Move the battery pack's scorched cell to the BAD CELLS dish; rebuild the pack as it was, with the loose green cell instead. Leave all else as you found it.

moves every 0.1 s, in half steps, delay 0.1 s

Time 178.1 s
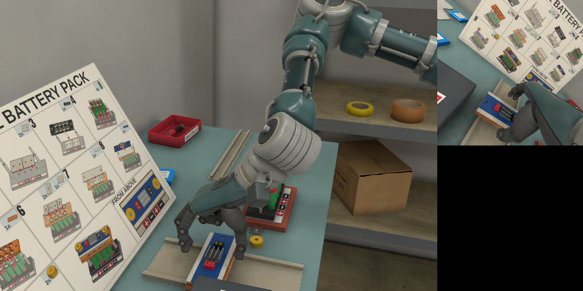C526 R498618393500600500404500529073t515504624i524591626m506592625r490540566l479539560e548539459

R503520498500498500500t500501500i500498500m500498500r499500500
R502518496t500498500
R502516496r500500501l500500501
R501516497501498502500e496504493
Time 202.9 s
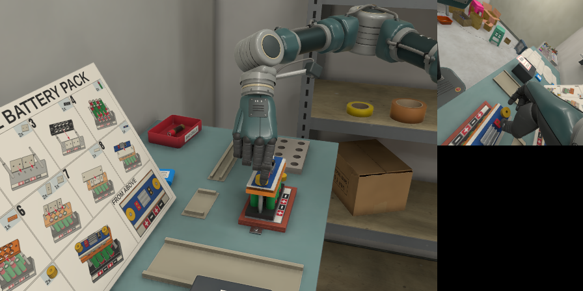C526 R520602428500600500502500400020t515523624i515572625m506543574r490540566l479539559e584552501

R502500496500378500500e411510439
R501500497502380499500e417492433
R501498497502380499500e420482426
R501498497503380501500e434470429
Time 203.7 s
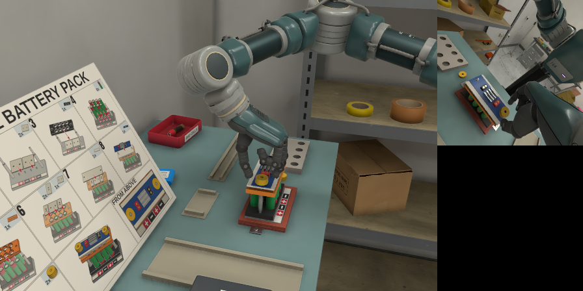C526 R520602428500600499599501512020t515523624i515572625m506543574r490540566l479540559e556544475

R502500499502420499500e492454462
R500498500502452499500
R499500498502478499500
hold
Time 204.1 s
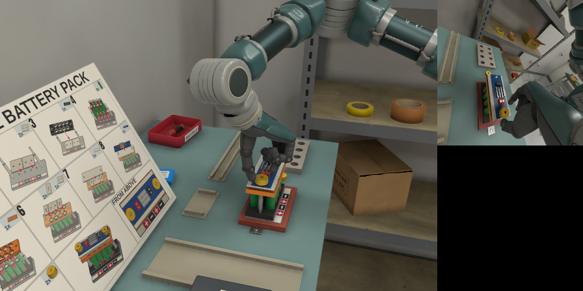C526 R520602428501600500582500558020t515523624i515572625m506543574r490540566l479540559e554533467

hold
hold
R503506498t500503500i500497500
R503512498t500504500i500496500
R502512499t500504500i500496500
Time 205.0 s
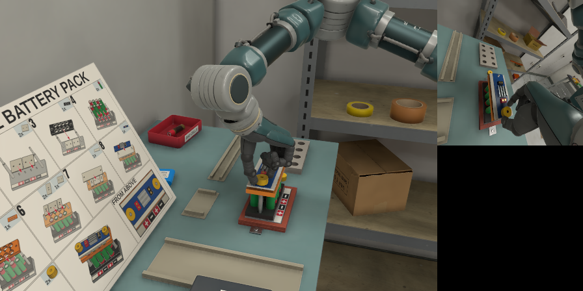C526 R520604428501600500581499558012t516528624i515566625m506543574r490540566l479540559e553535467

R503500498500550500500t499499500i500495500
R502500499500580500500t500502499i500497499e508510519
R502500499500604500500t501509497i501492497m500501498r500501498l500500498
R502500499500616500500t502515496i502489496m500500497r500500497e527510544
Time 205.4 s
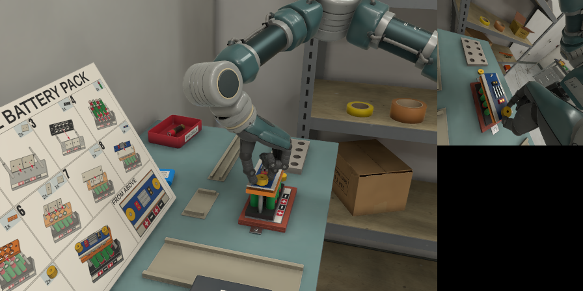C526 R520604428500600500598500521009t515529624i515563625m506543574r490540566l479540559e555536471

R503500498500620500500i502488496m500500497r500500497l501500497e541502554
R502498496499620503500m500500497r500500497e553512568
R503498498499620503500m500500497r500500497l501501498
R503500498499620503500t503513496m500500497r500500497l500500498e575524580
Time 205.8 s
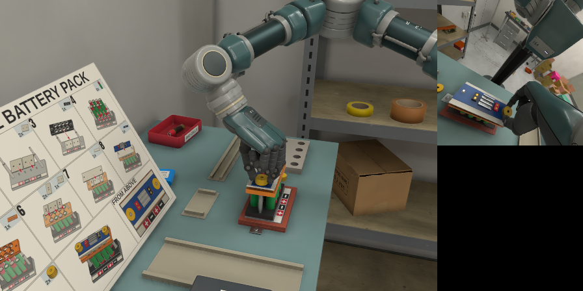C526 R520604428500600500581500441008t515530624i516562625m506544570r490540562l479540556e565538484

R503500498500620500500m500500497r500500497l500500498
R502500496498620501500
R502500496499618503500m500500497r500501497l500501498e587478548
R503500498501614502500
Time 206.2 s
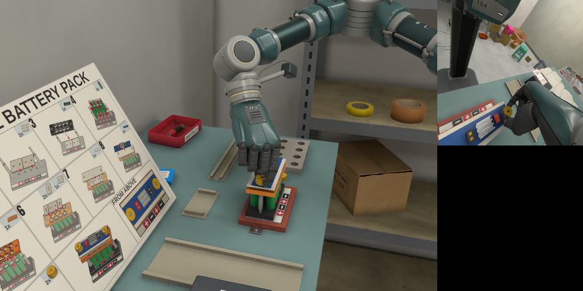C526 R520604428501600500520500402007t515531624i516562625m506544567r490540559l479540554e577539494

R502498496501608502500t503512497m500500497l500501498e566434509
R502498496499586503500i502487496m500501498r499501499
R504498495499560503500
R502500496501544502500e513434470
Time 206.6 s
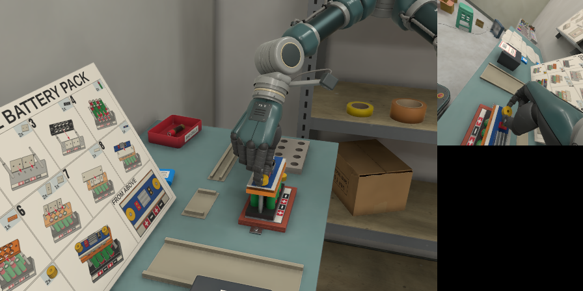C526 R520604428501600500450500414008t515531624i516562625m506544564r490541557l478541552e590528497

R502500496503540501500i501488496r500502499l500501499
R502498496503538501500
R503498498501538502500e500436452
R502498499501540502500e499462469
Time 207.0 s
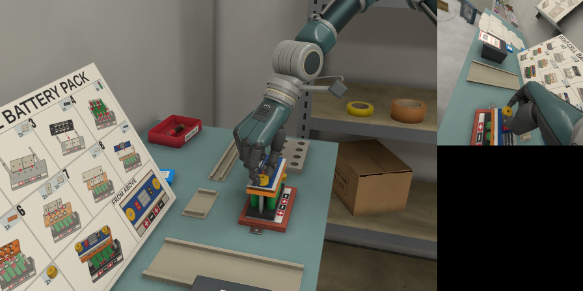C526 R520604428500600500427500432008t516530624i515562625m506545563r490543556l478542551e592513489

R503500498500540500500e499480484
R502500496500542500500e498498497
R502498496500542500500e498516511
R501498497501542502500e495532525
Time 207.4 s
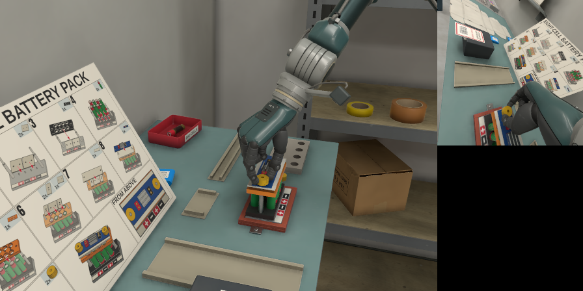C526 R520604428500600500409500458008t516531624i515563625m506545563r490543556l478542551e592509485

R501498497500542500500e490540528
R499498496500562500500e474552527
R501498497500590500500e450550507
R501498497501610502500
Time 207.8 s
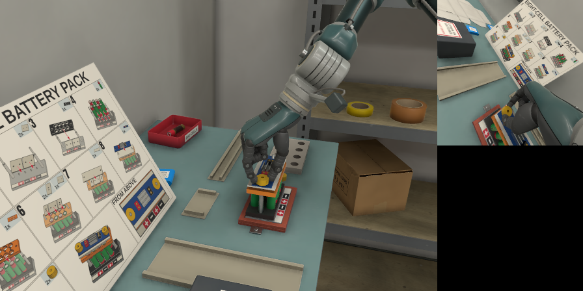C526 R520604428501600500400501494008t516531624i515563625m506545563r490543556l478542551e586518489

R499498496501618502500e415486429
R499496496501620502500
R501496497501620502500e420484409
R501496497503606501500
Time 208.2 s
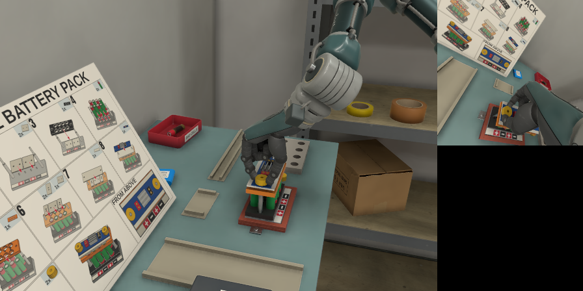C526 R520604428500600499420500560008t516531624i515563625m506545563r490543556l478542551e573516478

R501496497502584499500
R502498496500554500500
hold
hold
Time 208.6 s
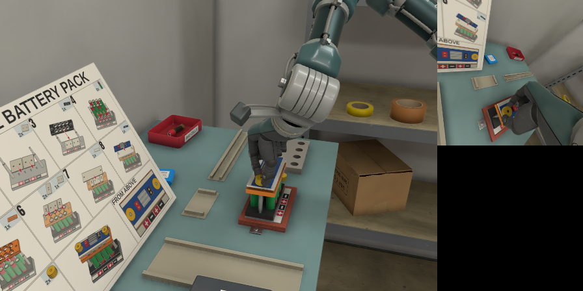C526 R520604428500600500468500595008t516531624i515563625m506545563r490543556l478542551e563516467

R502496499
hold
Rt500509498i501491498
R501496497500498500500t500503499i500497499
R501496497500496500500t500499500i500501500
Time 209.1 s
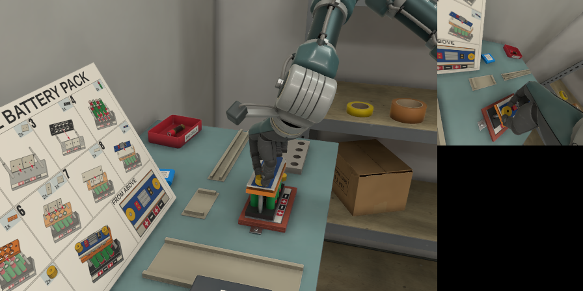C526 R520604428500600500470500595008t516531624i515563625m506545563r490543556l478542551e563516466

R501496497500496500500t500499500i500501500
R501494497500492500500t500498500i500502500
R502490496502474499500t500498500i500502500e518490512
R503486498502448499500t500494500i500506500m500500502r500499502l500499501e534488530
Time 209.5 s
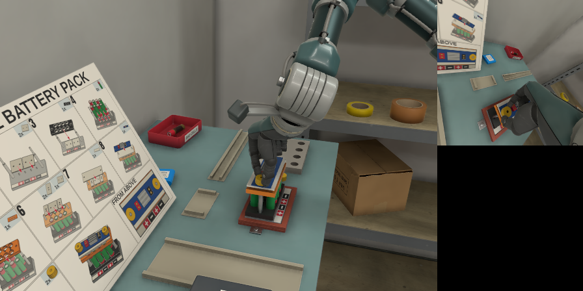C526 R520604428500600500467500594011t516529624i515565625m506545563r490543556l478542551e564516467

R502490499500418500500r500497503l500499503e552496557
R502496499499396498500m500498507r500498507l501498506e567510583
R502500499499384498500m500498508l501499504
R502500496500382500500i500501500m500500507r500500503e586536594
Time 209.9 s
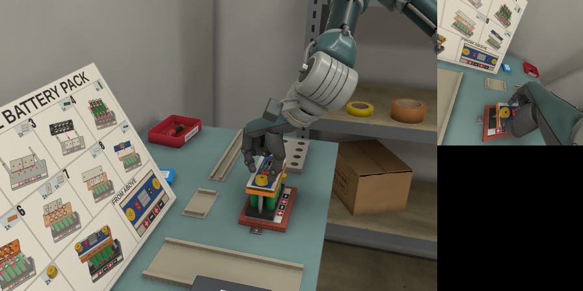C526 R520602428500600500425500566019t516523624i515570625m506544566r490541560l478541554e573515477

R502502496500386500500m500500502r500500502l500500502
R502500496500392500500m500501502r500500502e575526558
R501500497499406498500t500499500r500500502e556514537
R501498497498422501500r500500502l500500501
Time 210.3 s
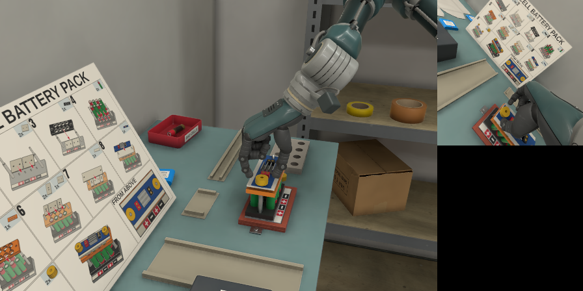C526 R520602428501600501400501492020t516523624i515572625m506543573r490541564l478540557e589521492

R501500497498432501500l500500501
R499500498500434500500e512554533
R501500497500432500500e502586539
R501502497499430498500l501499501e494602538
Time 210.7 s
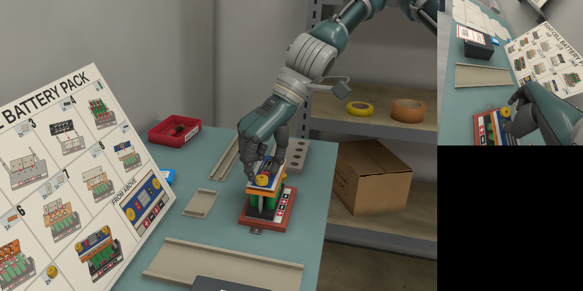C526 R520602428500600501417500445021t516522624i515572625m506544574r490541566l478540558e594526497

R502500499500428500500e487600528
R502500496500414500500e468604514
R503500498500398500500
R501502497499386498500
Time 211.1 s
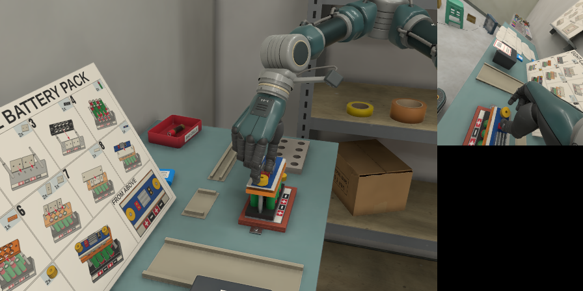C526 R520602428500600501455500411021t516522624i515572625m506544574r490541566l479539559e591546503

R499498496500382500500
R501498494500380500500
R501498497500380500500e411512439
R501500497502380499500e416488431
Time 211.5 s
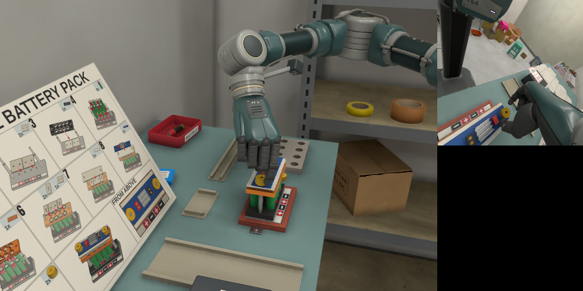C526 R520602428500600500533500406021t516522624i515572625m506544574r490541566l479539559e575555496

R501498497503380501500
R501498497503380501500e434472429
R501498497503380501500e447438427
R500498500503380501500e459406424
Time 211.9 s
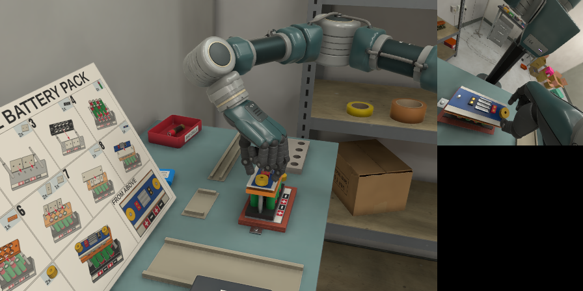C526 R520602428500600499592500461021t516522624i515572625m506544574r490541566l479539559e560553482

R500496500504380499500e472410429
R500496500503398501500e483440449
R502498499502420499500e493454464
R503500501502452499500
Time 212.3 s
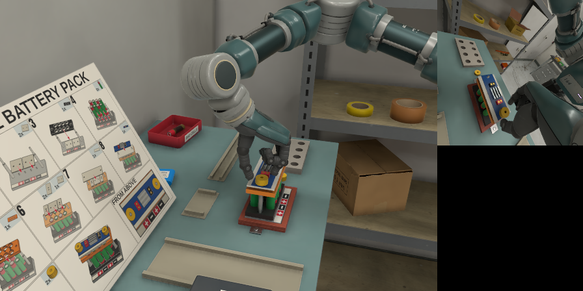C526 R520602428500600500589500545021t516522624i515572625m506544574r490541566l479539559e554535468

Re501480487
R501500497500496500500
hold
hold
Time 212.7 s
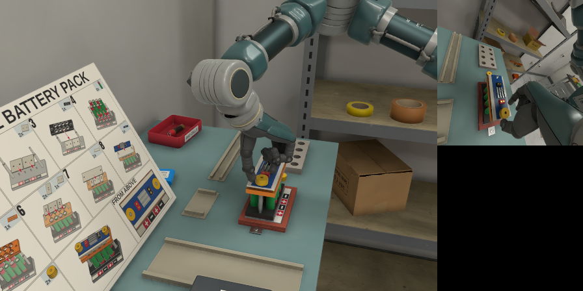C526 R520602428500600500582500558021t516522624i515572625m506544574r490541566l479539559e554532466

R501508497t500501500i500499500
R501514497t500504500i500495500
R501512497
R501504497t500504500i500495500
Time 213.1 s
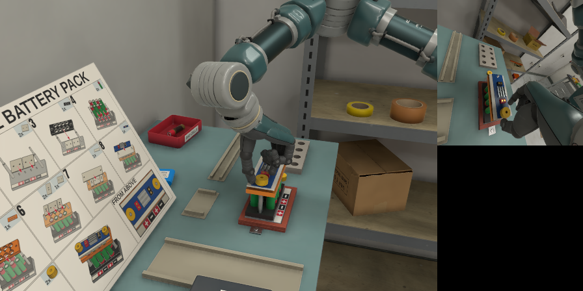C526 R520603428500600500582500558019t516523624i515570625m506544574r490541566l479539559e554533466

Rt499504500i500495500
R502500496501504502500i500495500
R502500496501524502500t499504500i500495500
R501500497500548500500t500501500i500500499
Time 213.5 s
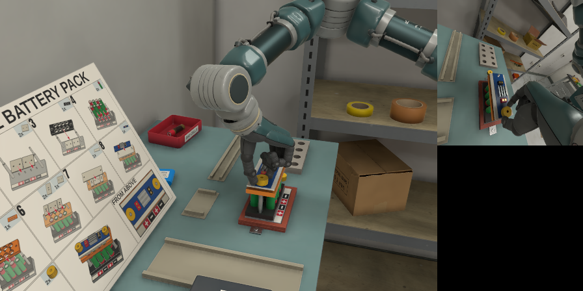C526 R520604428500600500582500557011t515528624i515564626m506544574r490541566l479539559e553533466

R502500499498580501500t501504499i501495498e510510522
R502502499498604501500t501509498i501489497m500500497r500500497l500500498
R502500499501616502500t502513496i502486496e528510546
R501500497500618500500m500500497r500500497l501500497e538506554
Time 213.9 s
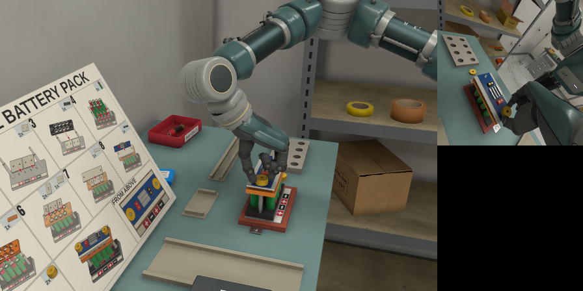C526 R520604428500600500599500510009t515530624i516563625m506544573r490541565l479539559e555535471

R501500497500620500500t502514496i502487496m500500497r500500497
R502500499499620503500m500500497l501501498e562518576
R503500498499620503500t502513496m500500497r500500497l500500498e574530583
R503500498499620503500m500500497l500500498
